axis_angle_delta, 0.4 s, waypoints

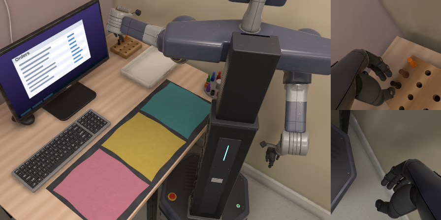R 62 -289 504, -30 0 -95, 95 0 -30, 30, tips 15 24 125, 21 69 125, 4 69 125, -12 70 122, -28 72 109. L 577 595 808, 0 -1 -100, -79 -62 1, 19, tips 15 -30 125, 23 -64 125, 6 -64 125, -10 -40 66, -21 -39 59. Base. Camera -862 182 1843, 66 6 -74, 13 -99 4

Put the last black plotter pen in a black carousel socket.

right rotation: 0.91 -0.41 0.01 0.1; gripper: 3.0; thumb: 0.0 0.0 0.0; index: 0.0 0.0 0.0; middle: 0.0 0.0 0.1; ring: 0.0 0.1 0.0; little: 0.1 0.0 0.0
left position: 0.1 0.3 -3.3; rotation: 0.80 -0.60 0.09 0.4; thumb: 0.0 0.0 0.0; index: 0.0 0.0 0.0; ring: 0.0 0.0 -0.1; little: 0.0 0.0 -0.1
base: 0.0 0.0 0.0
